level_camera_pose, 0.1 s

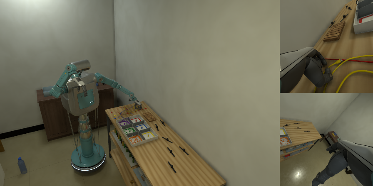R -470 767 1464, 0 100 0, 73 0 -68, 96, tips 15 -12 123, 21 106 124, 4 106 125. L 15 1410 2230, -2 98 -17, -97 2 26, 4, tips 18 -33 106, 18 -61 108, 6 -44 74. Base. Camera 1406, 1 46 89, 100 -3 0
R382692616500600500573500432096t500500500i500500500m500500500 L504852808498598483403502526004t500500500i500500500m500500500 B500500500

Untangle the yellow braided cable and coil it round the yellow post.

L504853808498598483403502526002t500498500i500503500m500500501
